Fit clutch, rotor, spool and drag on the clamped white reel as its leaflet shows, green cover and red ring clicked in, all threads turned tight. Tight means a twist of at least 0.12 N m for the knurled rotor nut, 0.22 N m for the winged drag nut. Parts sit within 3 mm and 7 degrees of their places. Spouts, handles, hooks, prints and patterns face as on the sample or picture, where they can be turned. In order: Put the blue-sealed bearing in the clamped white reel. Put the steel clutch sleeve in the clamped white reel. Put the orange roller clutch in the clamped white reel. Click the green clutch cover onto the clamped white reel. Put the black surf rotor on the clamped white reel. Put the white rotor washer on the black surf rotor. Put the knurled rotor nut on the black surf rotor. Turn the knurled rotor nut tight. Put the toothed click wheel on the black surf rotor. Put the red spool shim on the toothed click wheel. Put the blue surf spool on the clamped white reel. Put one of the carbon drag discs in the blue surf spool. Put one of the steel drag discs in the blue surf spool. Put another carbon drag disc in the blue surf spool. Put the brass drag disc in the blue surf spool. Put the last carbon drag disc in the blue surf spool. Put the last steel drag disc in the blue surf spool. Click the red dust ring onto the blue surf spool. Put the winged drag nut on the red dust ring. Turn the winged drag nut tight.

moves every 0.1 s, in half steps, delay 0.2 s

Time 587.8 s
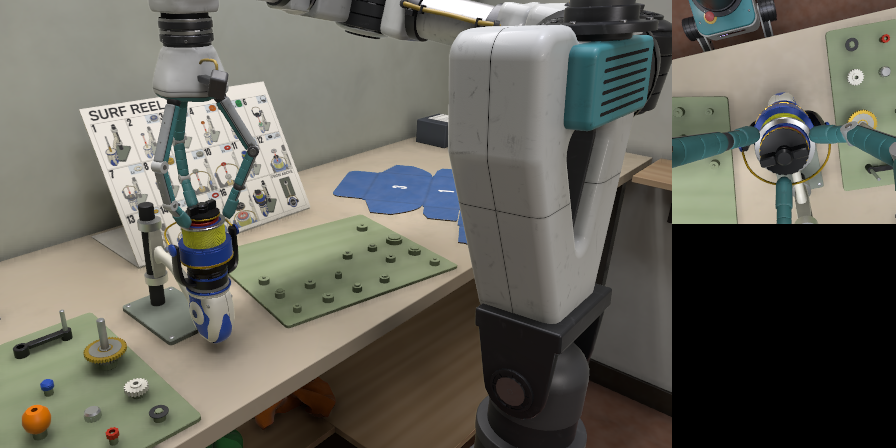C523 R458569423500600500401500488050t500469699i528516699m473516699e514510490

R500498497
hold
R501498496500502500500t500505500i496498500m504498500
R501498496500504500500
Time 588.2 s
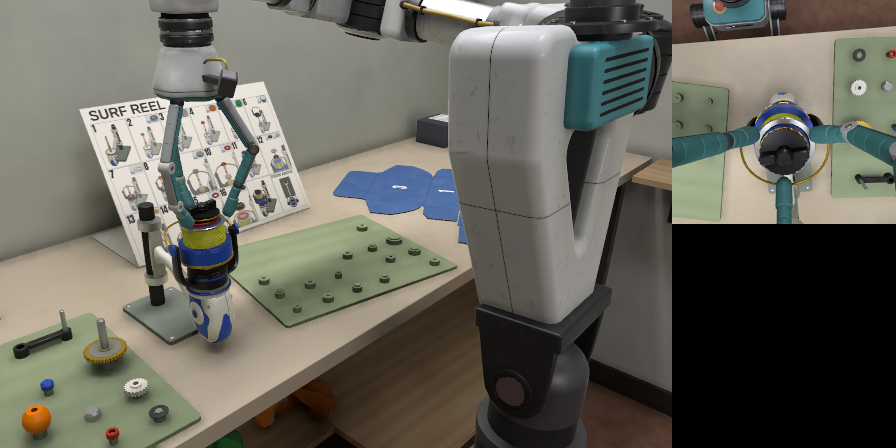C523 R458569423500600500402500480050t500469699i528516699m473516699e514510491

R500498497500510500500t500505500i496498500m504498500
R500498497500516500500t500504500i496498500m504498500
R499498496501536501500t500500501i496498500m499500500
R499498496501562501500t500502500i498499500m501498500
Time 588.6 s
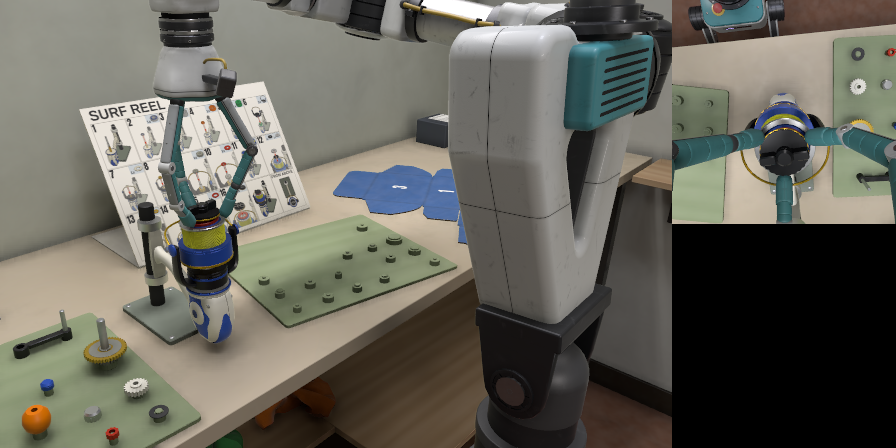C523 R458569423500600500401500484041t500474699i524514699m477514699e514510491

R499498496500592500500t500506498i494496498m507495498
R500498497500612500500t500509497i491495497m510494497
R500500497500626500500
R500498497500630500500
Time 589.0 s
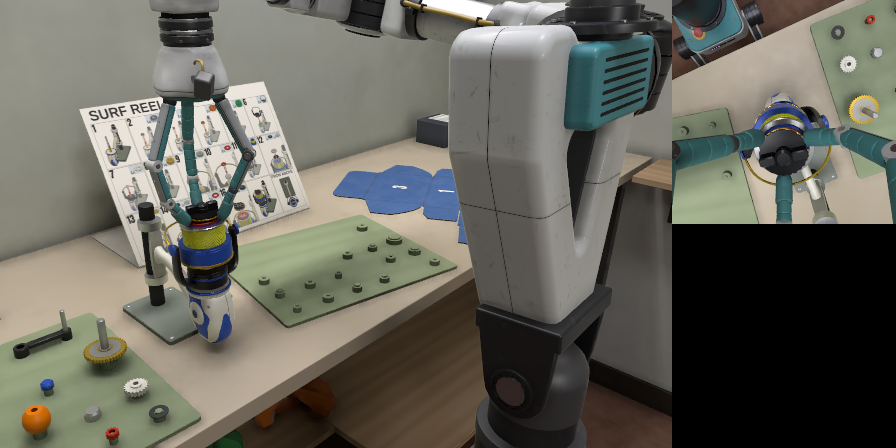C523 R458569423500600500402500521039t500474699i522512699m477513699e514509490

R500498497500634500500t500509498i490496498m509494498
R500498497500634500500t500509498i489495497m511492497
R500498497500634500500t500510497i487494496m512491496e506478500
R500498497500634500500
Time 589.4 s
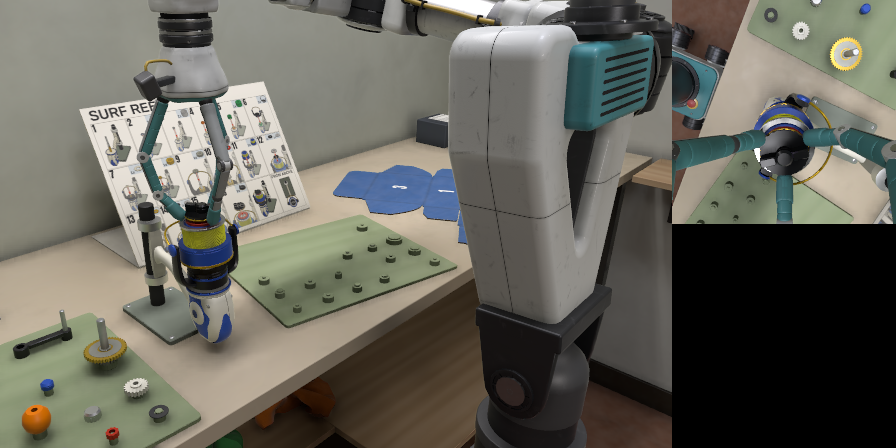C523 R458569423500600500443500582038t500475699i522513699m478513699e514507490

R500498497500634500500t500510497i487493496
R500498497500634500500
R500498497500634500500
R500498497500634500500
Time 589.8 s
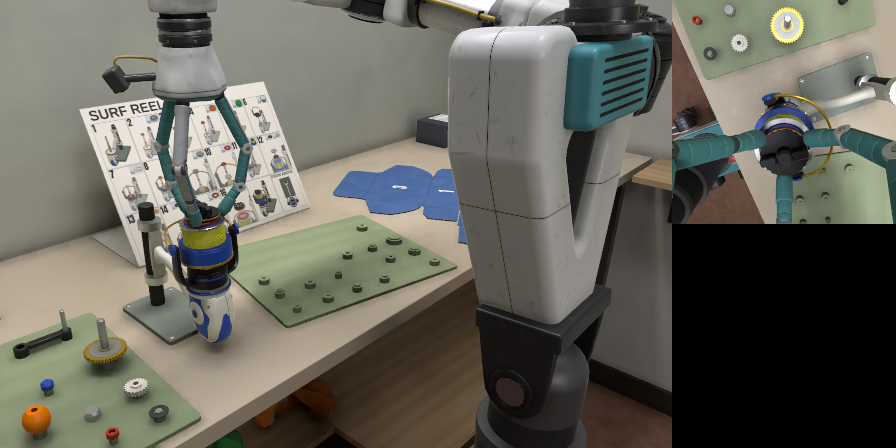C523 R458569423500600500517500599038t500475699i522513699m478513699e515503490

R500498497500634500500
R500498497500632500500
R500498497500632500500
R500498497500634500500e509472497
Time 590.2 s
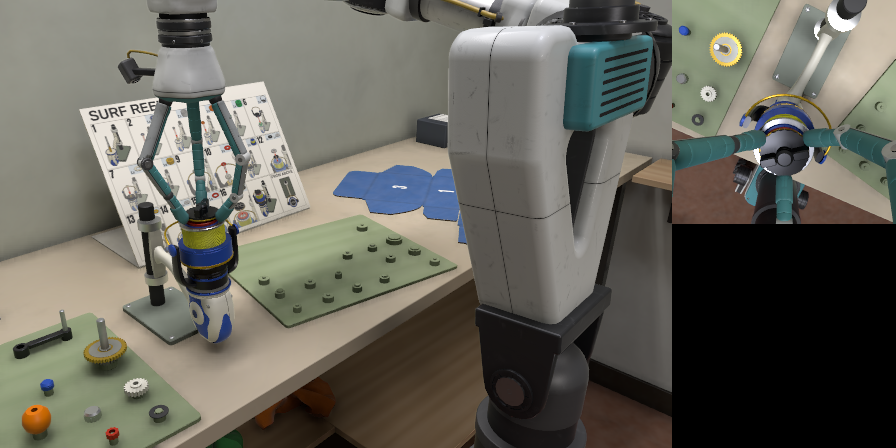C523 R458569423500600500581500558038t500475699i522513699m478513699e516500490

R500498497500634500500
R501498496500634500500
R501498496500634500500
R501498496500634500500
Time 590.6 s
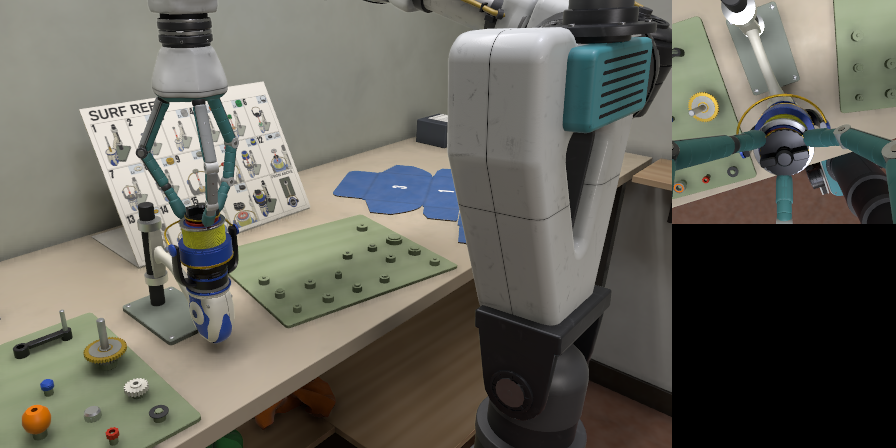C523 R458569423500600499599500485038t500475699i522513699m478513699e517496489

R500498497500610500500
R500498497500568500500
R500496497500530500500
hold
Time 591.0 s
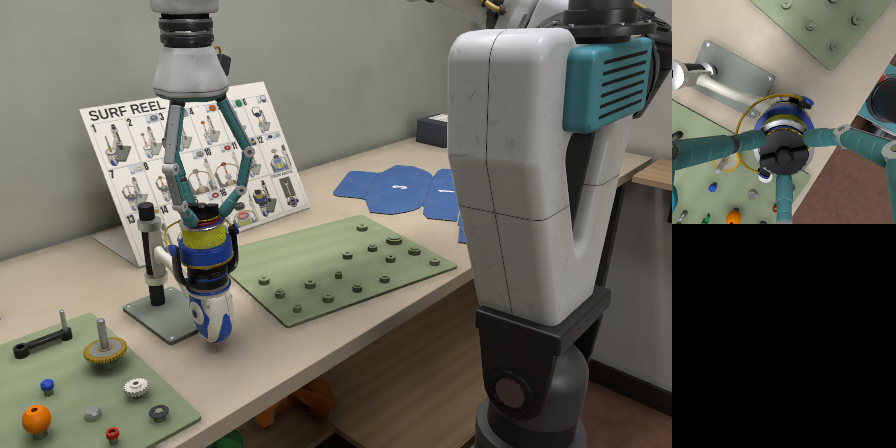C523 R458569423500600499565500424038t500475699i522513699m478513699e518491488

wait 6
R499496496
hold
hold
R499496496500504500500t500513497i483491495m515489495
R500496497500512500500t500522493i472485489m526483490
R500496497500534500500t500527491i467482486m531479486
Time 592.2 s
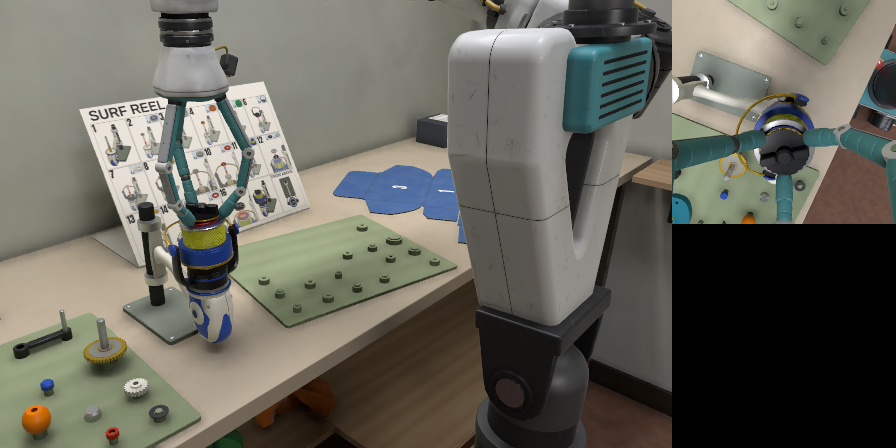C523 R458569423500600499559499419038t500475699i522513699m478513699e519490488

R501496496500558500500i466481485m531479486
R500496494501568501500
R500496494501564501500
R499496496500542500500m532480486
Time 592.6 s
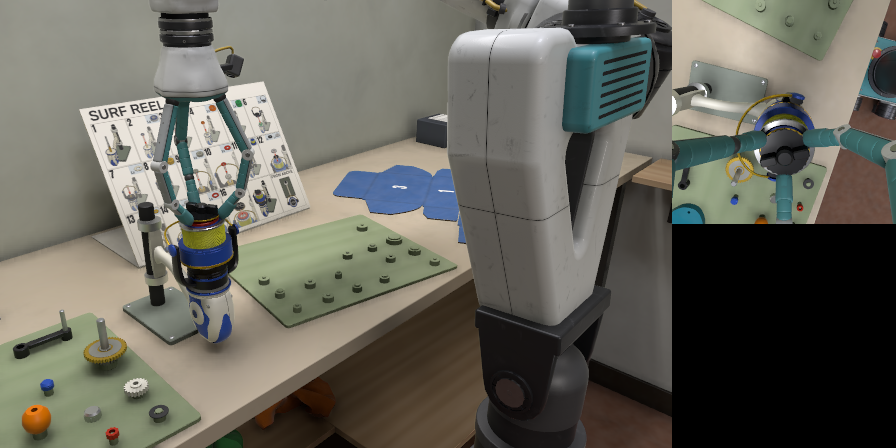C523 R458569423500600499546499411036t500476698i522512699m479512699e519490488

hold
hold
hold
hold
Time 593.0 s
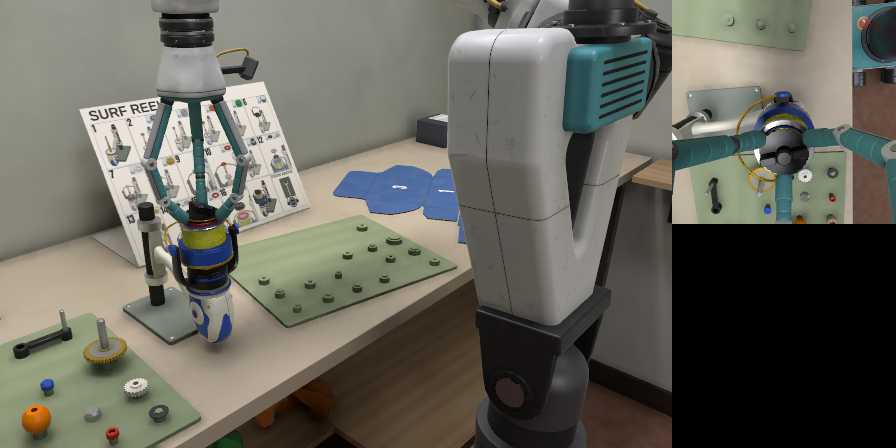C523 R458569423500600499519499402036t500476698i522512699m479512699e519487487

R499496496500528500500
R499496496500554500500
R500496494500568500500
R500496494501562501500
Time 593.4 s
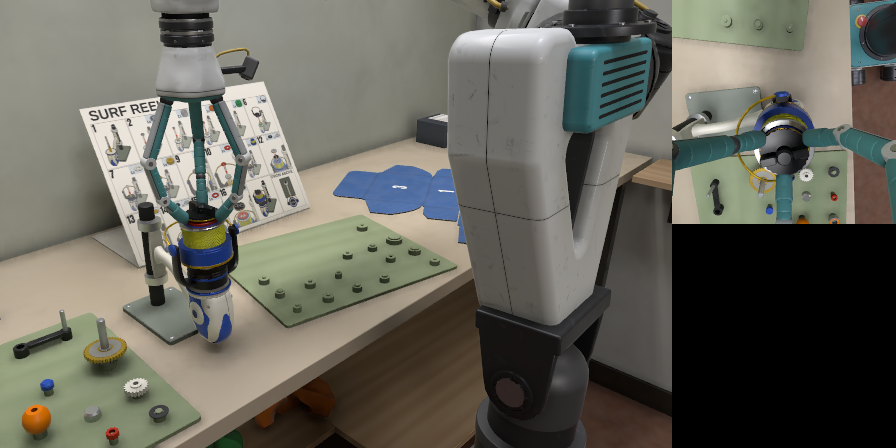C523 R458569423500600499515499401036t500476698i522512699m479512699e519487487

R499496496500542500500
hold
R499496496500508500500
hold
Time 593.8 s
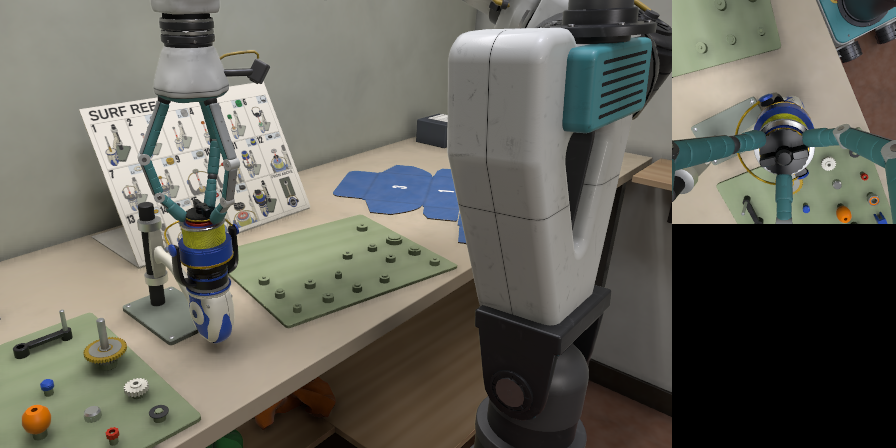C523 R458569423499600500480500402036t500476698i522512699m479512699e520484486

hold
hold
R499496496500522500500
R499496496500546500500
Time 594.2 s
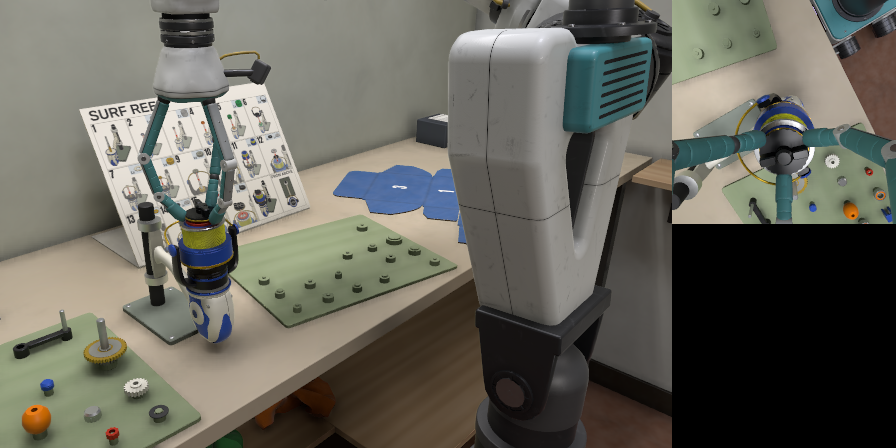C523 R458569423499600500476500403036t500476698i522512699m479512699e520484486

R499496496500558500500
R499496496500554500500
R499496496500536500500
hold
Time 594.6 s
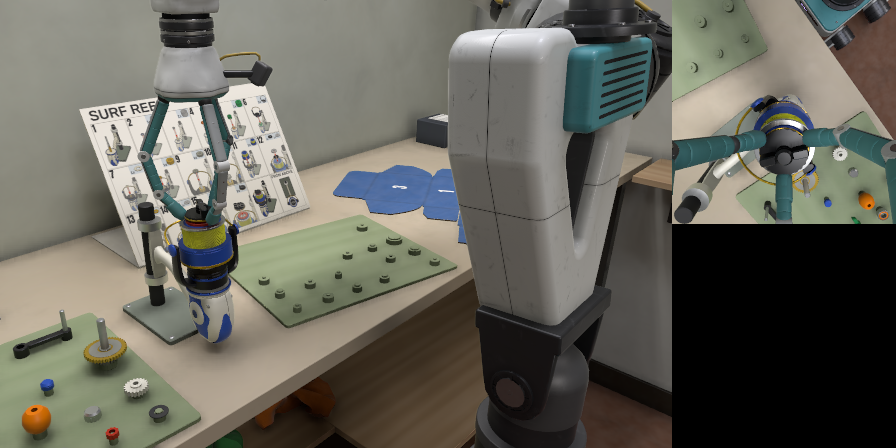C523 R458569423499600500457499410036t500476698i522512699m479512699e520482485

hold
R499496496500502500500m531479486
hold
hold
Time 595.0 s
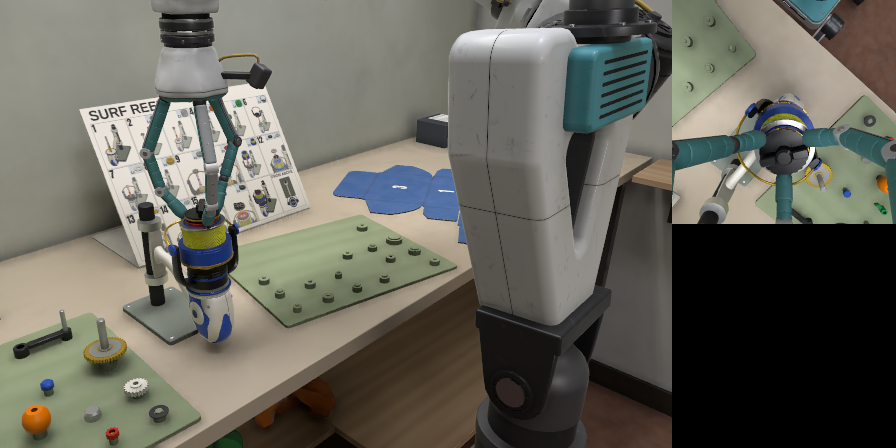C523 R458569423499600500444499417036t500476698i522512699m479512699e521481484

R499496496500496500500t500513496i482491494m516489494
R499496496500488500500t500501500i500500501m501500500
R500496497500466500500t500499500i501500500m499501500
R500496497500440500500t500499500i501501500m499501500
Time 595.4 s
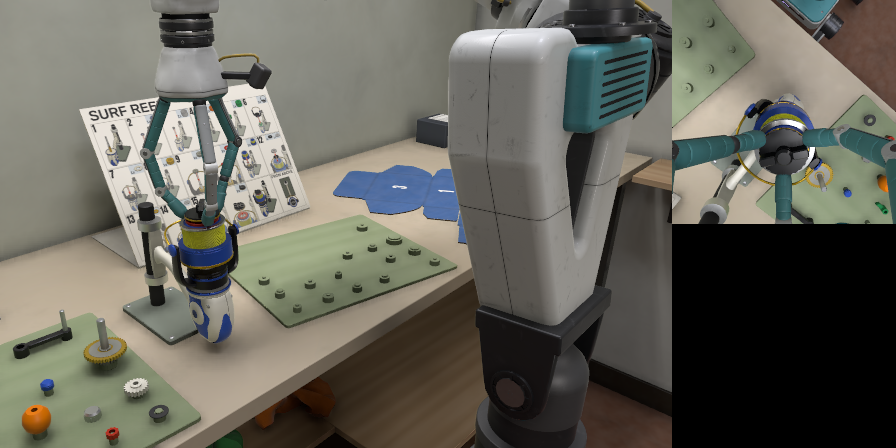C523 R458569423500600500443499418037t500475698i522512699m478512699e521481484

R500498497501410501500t500499500i501501500m499501500
R500498497501392501500t500499500i502501500m499502500
R500498497501380501500t500498500i503501500m498502500e494526511
R500498497501376499500
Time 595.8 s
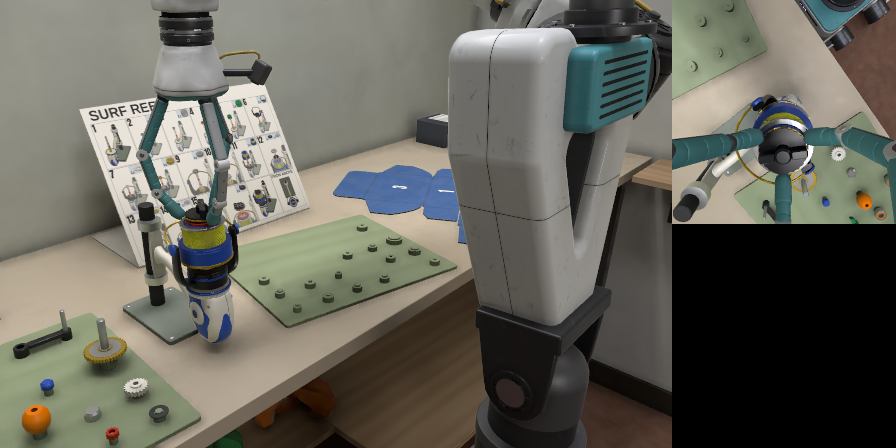C523 R458569423499600499469499405042t500472699i523514699m476513699e520484486

R500498497501376499500m498501500
R500500497501376499500t500499500i501501500
R500500497500376500500t500499500
R501500499500374500500t500499500i501501500m499501500
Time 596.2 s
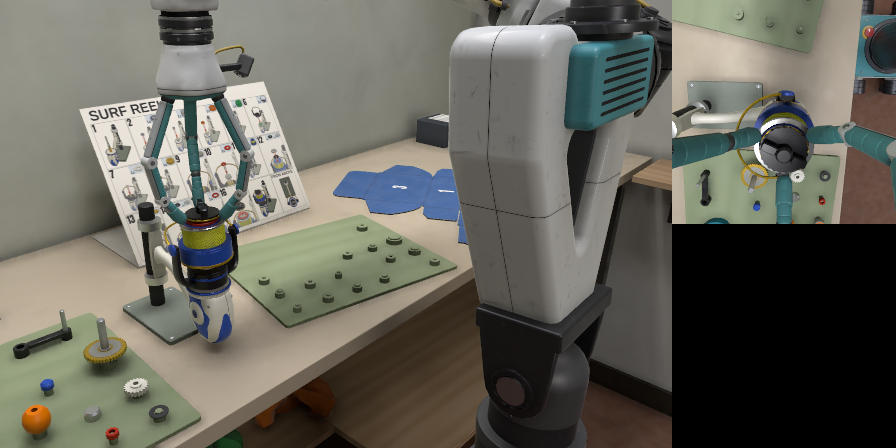C523 R458569423500600499538500408047t500470699i526515699m474515699e519488487

R501498496500374500500
R500498497500376500500
R500498497500376500500t500499500
R500498497500376500500
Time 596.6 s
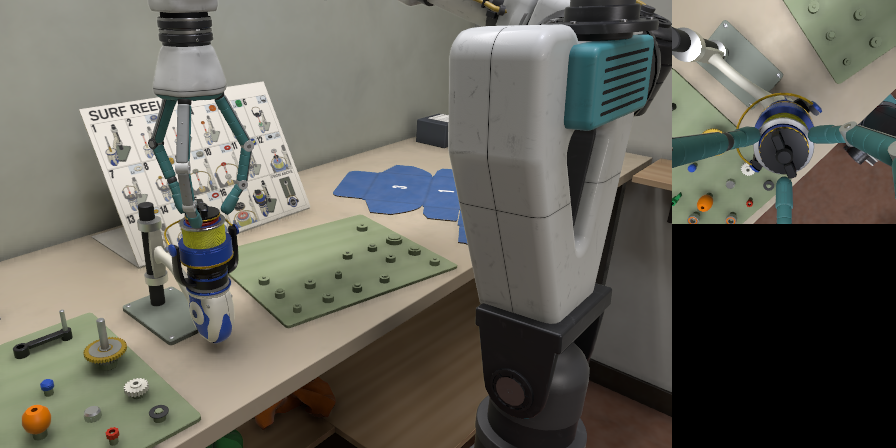C523 R458569423500600499590499456050t500469699i527516699m473516699e518494489

R500498497501376501500
R500498497500376500500
R500500497500374500500
R500500497500382500500
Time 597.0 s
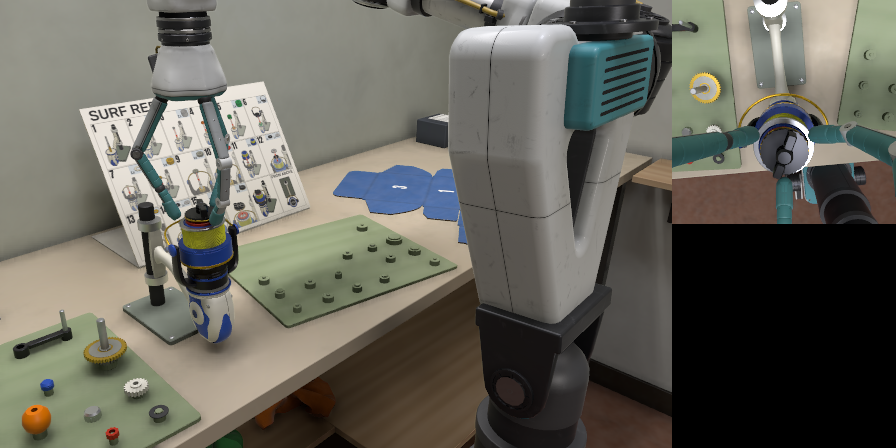C523 R458569423501600499596500526051t500468699i527516699m473516699e516498490

R500498497500416500500
R500498497500454500500
hold
hold
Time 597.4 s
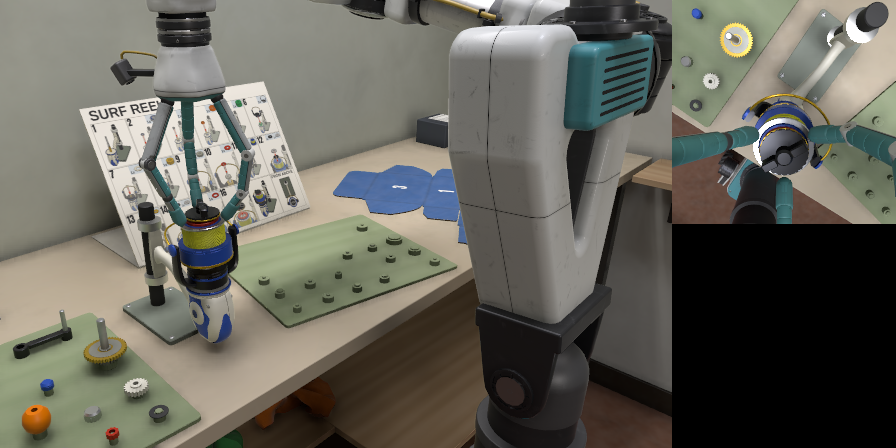C523 R458569423501600500559500580051t500468699i527516699m473516699e515502490

hold
hold
R501498496500504500500t500504500i496498500m504497500
R500498497500506500500
R500498497501514501500t500504500i496498500
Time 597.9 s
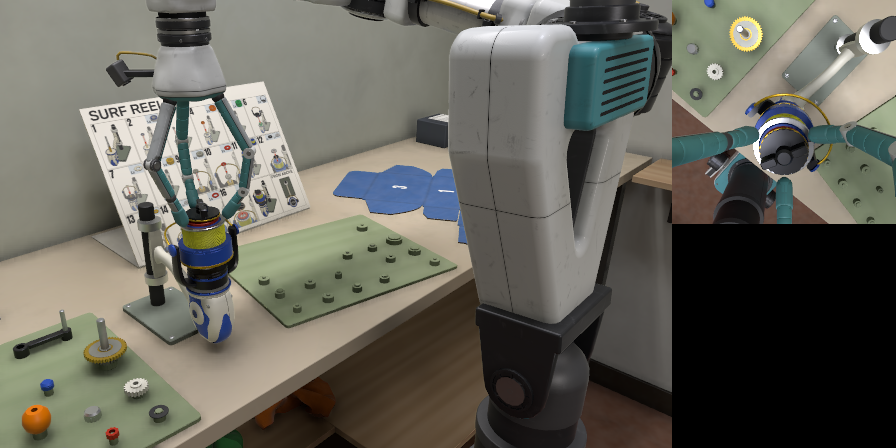C523 R458569423501600500553500585050t500468699i527516699m473516699e515502490

R500498497501524501500t500504500i496498500m504498500
R500498497500548500500i496498500m500500501e507484502
R500498497500576500500t500501500i498499499m502499499
R500498497500602500500t500504499i492496498m507495498
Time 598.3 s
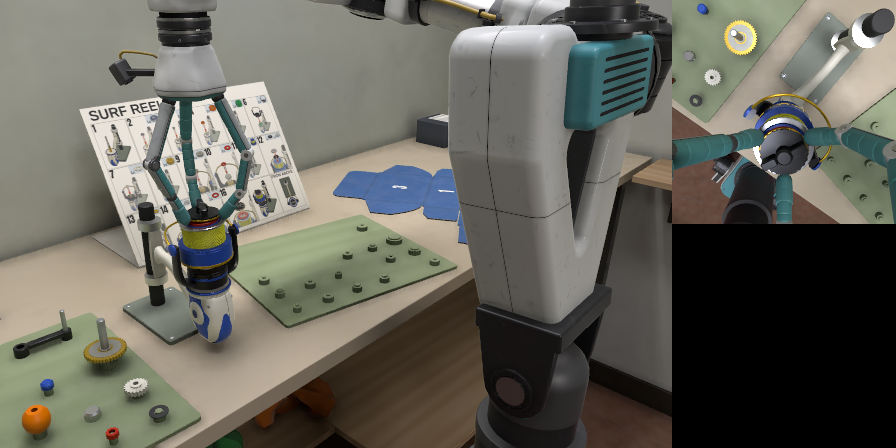C523 R458569423500600500561500579041t500473699i523513700m477514700e516502490

R501500496500618500500t500508498i487493496m513491496
R500498497500626500500t500510497i485492496m514491496
R500498497500628500500
R500498497500630500500i486493496
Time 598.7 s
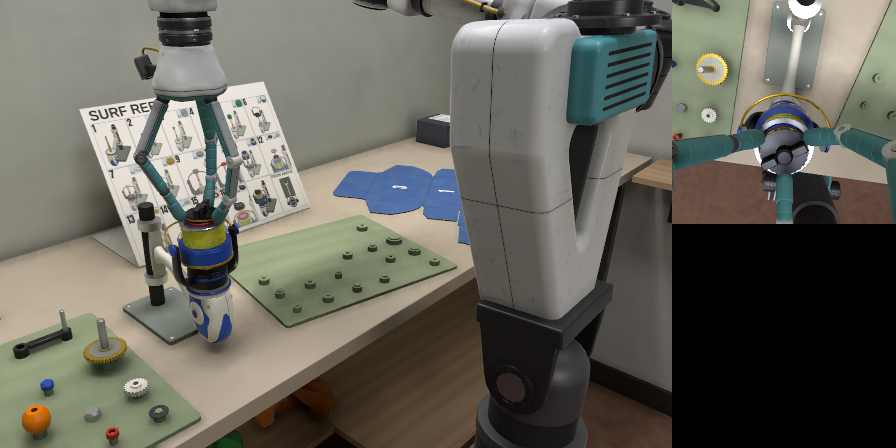C523 R458569423500600499595500533039t500474699i523513699m478513699e516498490

R500498497500630500500
R500498497500630500500
R500498497500622500500
R500498497500588500500e507478496
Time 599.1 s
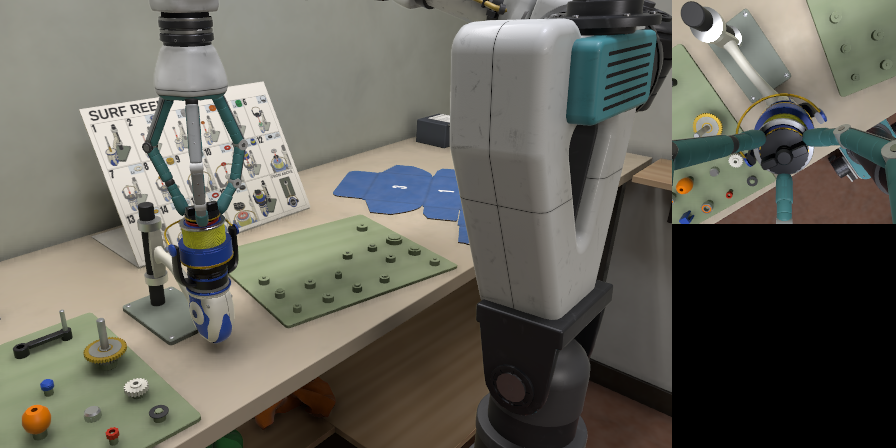C523 R458569423500600499591500459038t500475698i522513699m478513699e518495489

R500498497500548500500
hold
hold
hold
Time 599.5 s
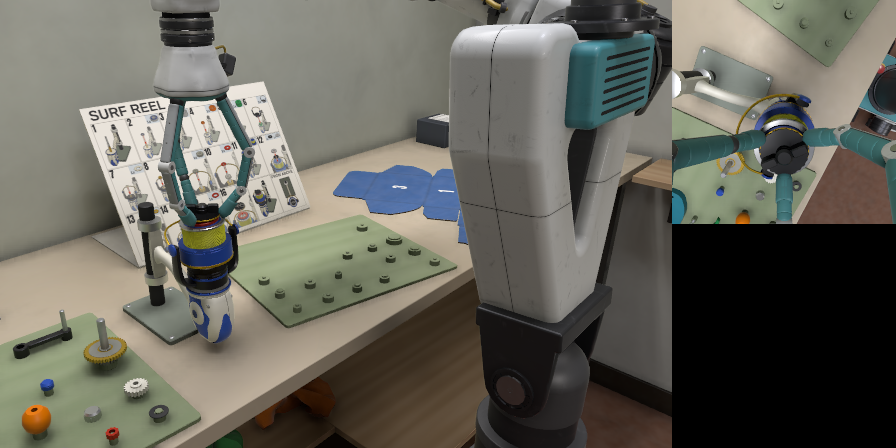C523 R458569423499600499563500422038t500475698i522513699m478513699e519491489

hold
R499498496500504500500t500516496i477488492m522487492
R499498496500510500500t500525492i466482486m532481486
R500498497500534500500m533480486
R501498496501556499500i465481485
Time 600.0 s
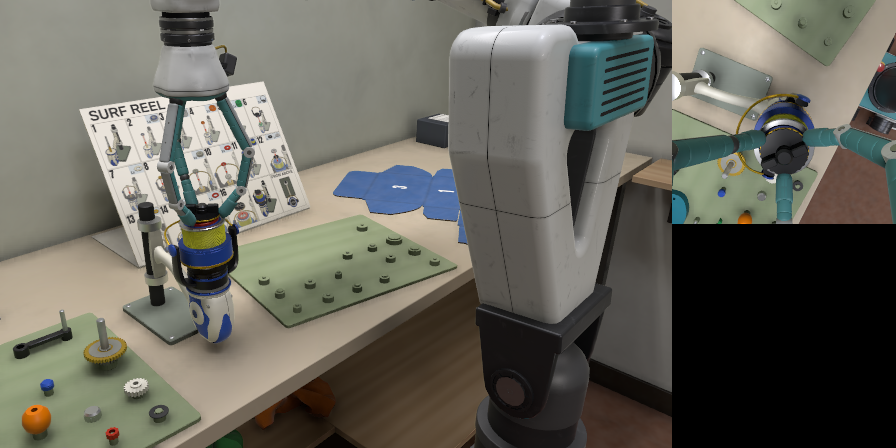C523 R458569423499600499562500421038t500475698i522513699m478513699e519491488

R500504497501568499500i468482486m529483488
R499504496501564499500t500521493i468481485m531484487
R499504496500544500500
hold
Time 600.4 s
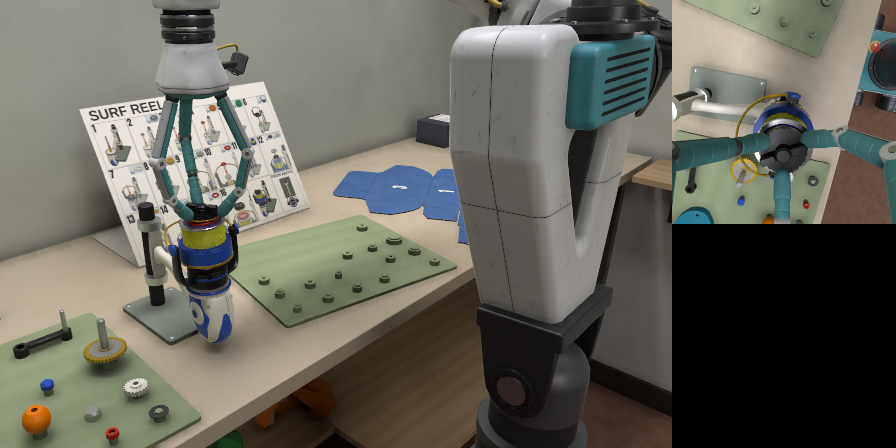C523 R458568423499600499540500408032t500479697i520512699m480510698e519489488

hold
hold
hold
R497504497500496497500t500518494i471483487m527486489
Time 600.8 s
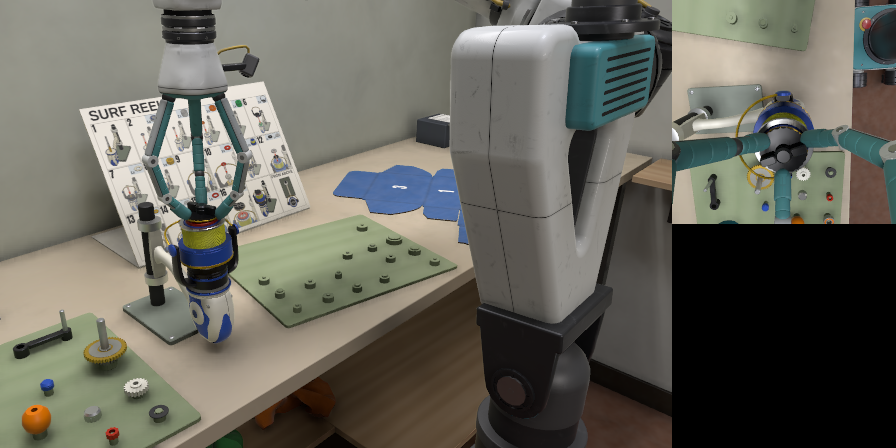C523 R458568423499600499522500402032t500479697i521512699m480510698e520487487

R497504497500490497500t500507498i485491494m514493496
R497504497500466497500t500494502i501501500m498503501
R499504499501440499500t500489503i507504501m492506502
R499504499501412499500t500488503i507504500m490507502
R499506499500394500500t500486503m490507502
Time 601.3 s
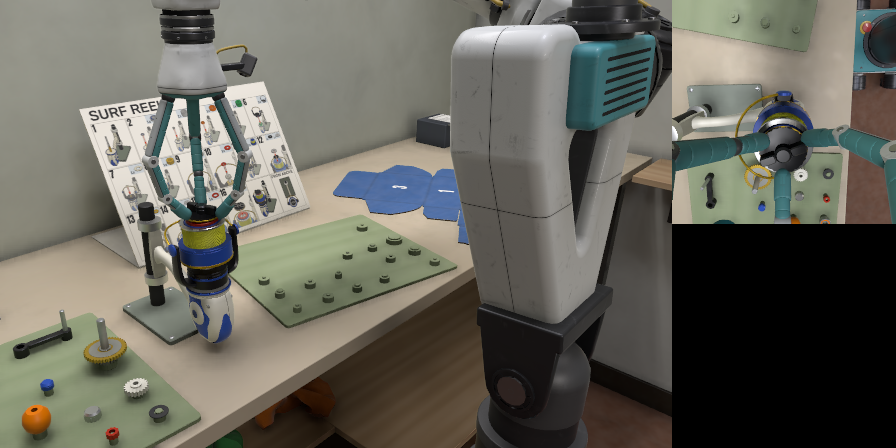C523 R458568423499600499528500404033t500479697i522512699m481510698e519488487

R499506499500382500500t500488502i501501500m498502500
R500500497500380500500t500499500m501500500
R503498497500378500500t500503499
R501498496500378500500t500504499m501499500
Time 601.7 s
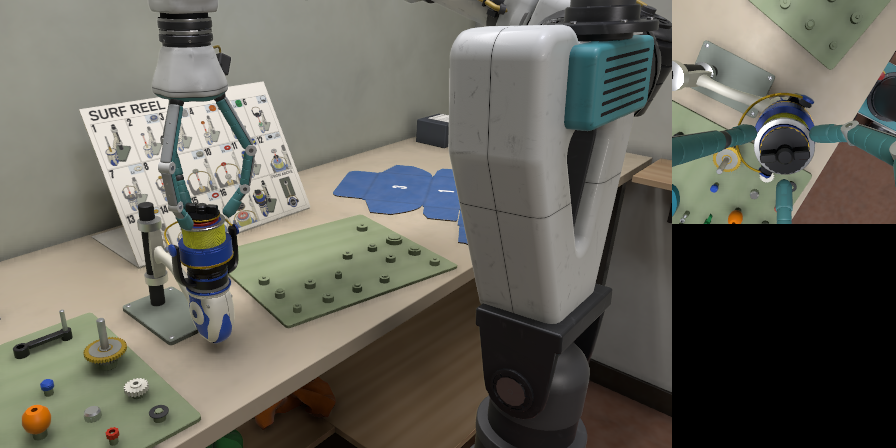C523 R458569423500600499574500433056t500464700i528516699m470517700e518492489

R500500497500378500500
R500500497500380500500t500501500
R500500497500380500500e493518501
R500498497501378501500
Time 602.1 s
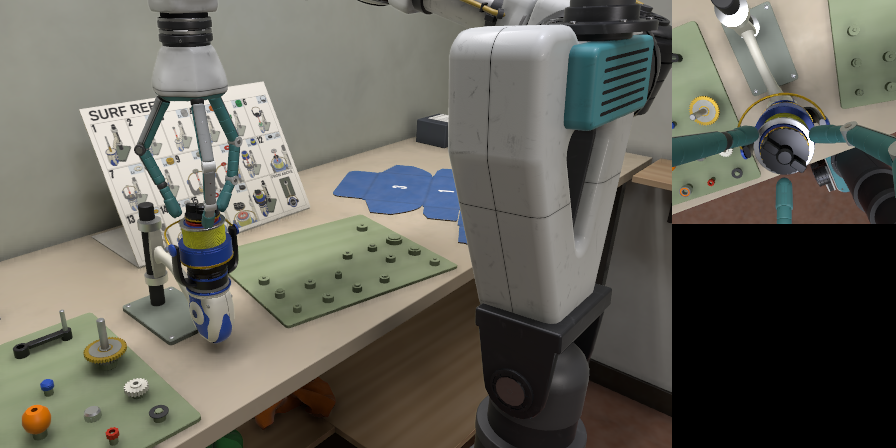C523 R458569423500600499600500498052t500468699i528516700m472516700e517497490

R500498497501378501500
R500498497500384500500
R501500496500418500500
R500500497500456500500
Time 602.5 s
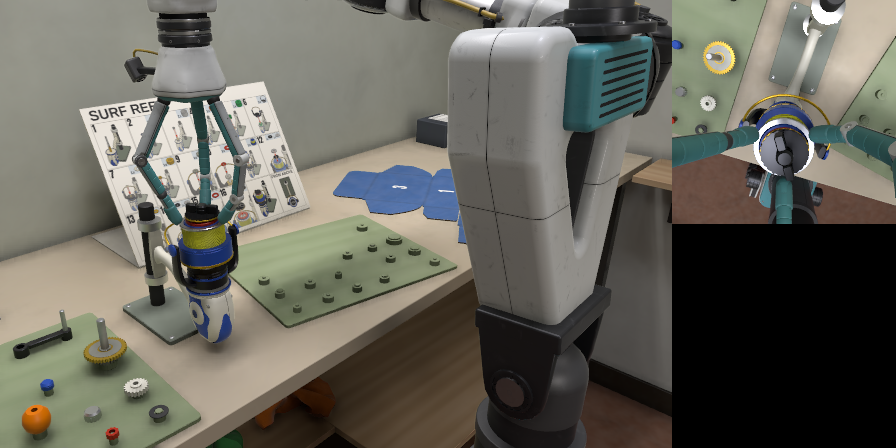C523 R458569423500600500578500563051t500468699i528516700m472516700e516500490

hold
hold
hold
hold
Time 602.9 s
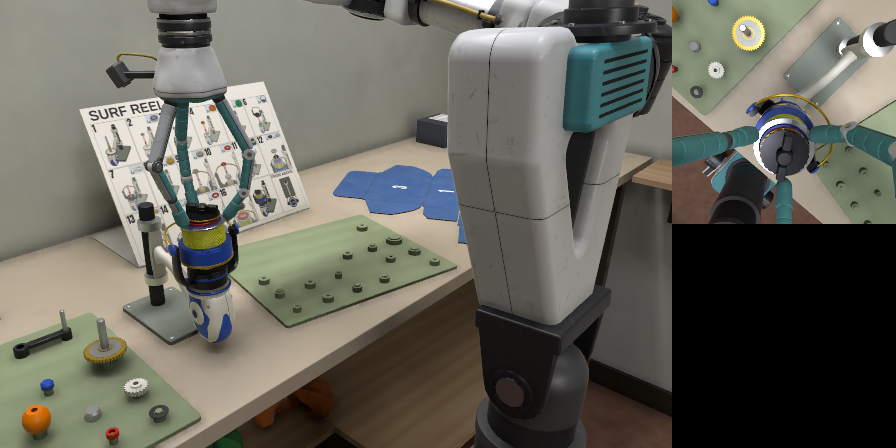C523 R458569423500600500550500586051t500468699i528516700m472516700e516502490

hold
R500498497500502500500t500502500i497498500m503498500
R500498497500506500500t500505500i496497500m504497500
R500498497500512500500i496497500m504497500
R500498497500524500500t500504500i495497500m505498500
R500498497500550500500t500504500m504498500
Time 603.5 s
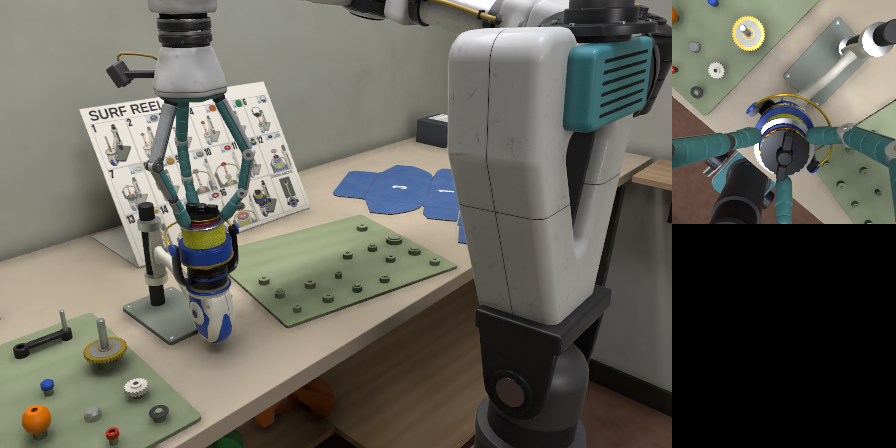C523 R458569423500600499552500586044t500472699i524514700m475514700e516502490

R500498497501576499500t500503499i494498498m505497498
R500500497501604499500t500507498i489495497m510493497
R500500497501620499500t500510497i485492495m514491495
R500498497500632500500
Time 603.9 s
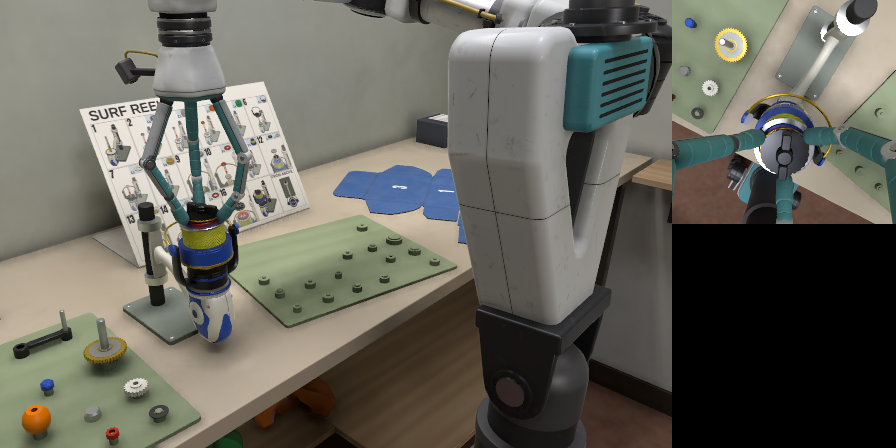C523 R458569423501600499575500566040t500474699i523512700m477514700e516501490

R500498497501634501500
R500498497501636501500i486493496m513492496e511470500
R500498497500636500500
R500498497500636500500
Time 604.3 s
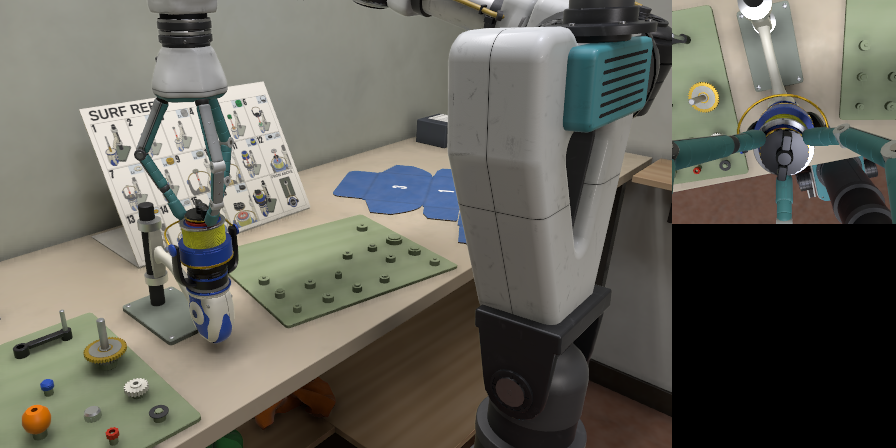C523 R458569423500600500600500497038t500475699i523512699m478513699e517498490

R500498497500630500500
R500498497500592500500
R500498497500550500500
hold
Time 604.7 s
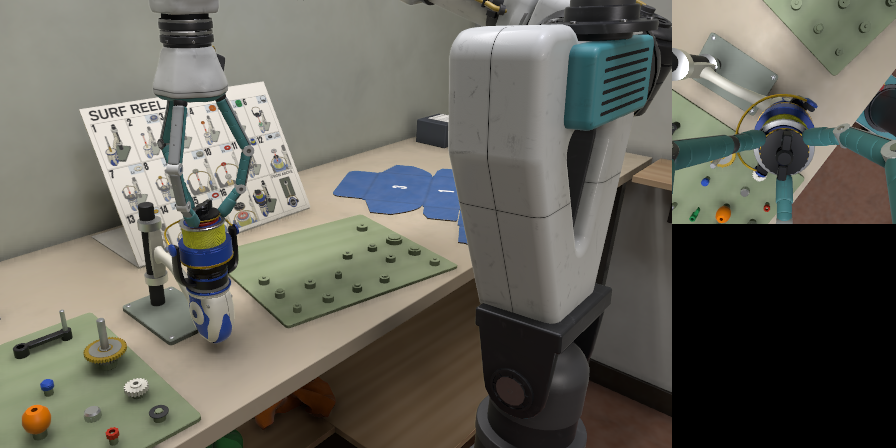C523 R458569423500600500570500428038t500475699i523512699m478513699e518493489

hold
hold
hold
R500498497500504500500t500516495i477489492m522487492
R500498497500510500500t500525492i466482486m532481487
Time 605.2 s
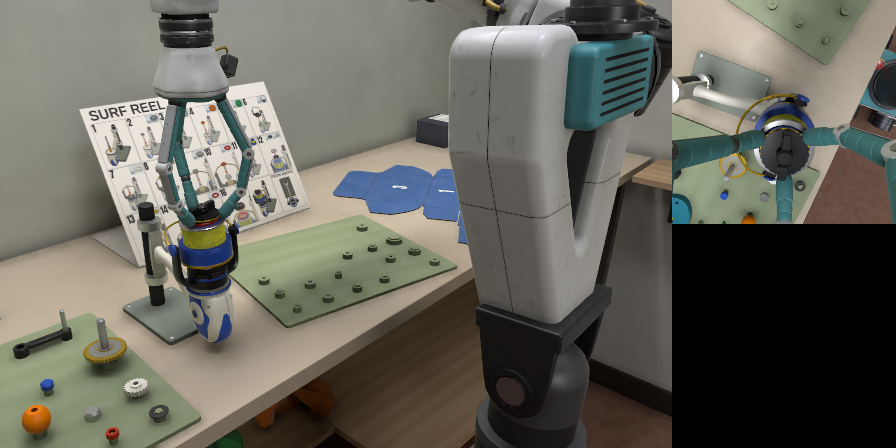C523 R458570423500600499559500420038t500475699i523512699m478513699e518491489

R500498497500534500500t500525491i465482485m533480486
R501498496500556500500
R501496496500568500500t500524492i466481485
R500496494500562500500
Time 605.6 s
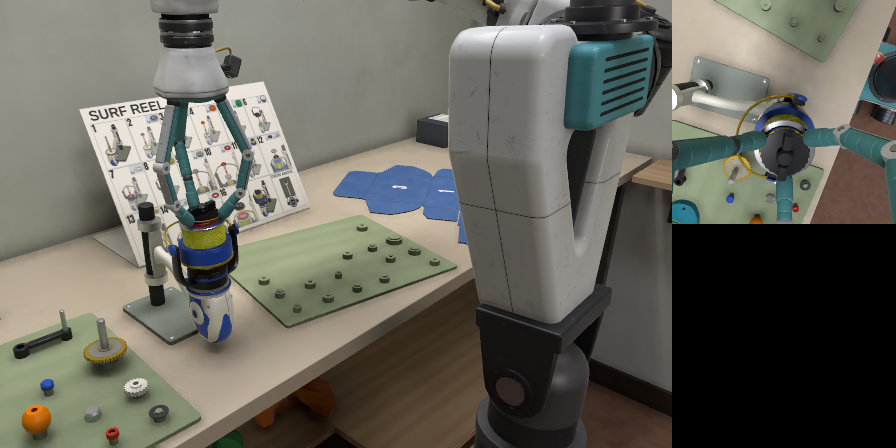C523 R458570423500600499550499414037t500476698i522512699m478513699e518491488

R499498496500542500500
R499498496500522500500
hold
hold
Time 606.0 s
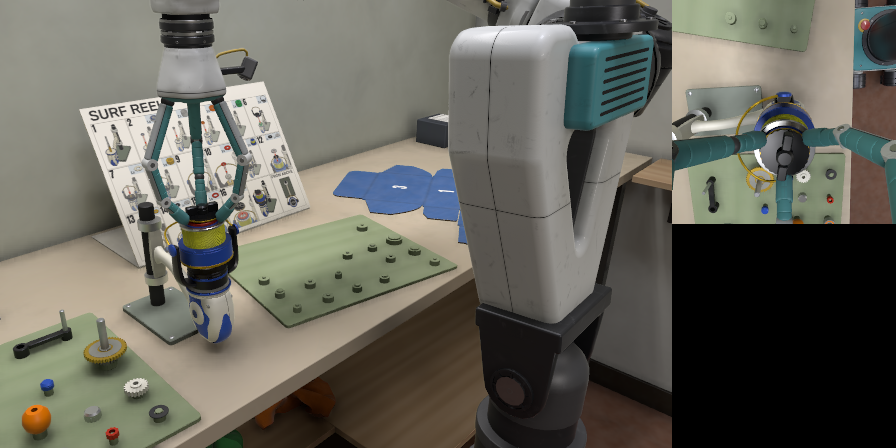C523 R458570423500600499520499402036t500476698i522512699m479513699e519489488

hold
R501496496501528499500e502486493
R501496496501554499500
R501496496501568501500
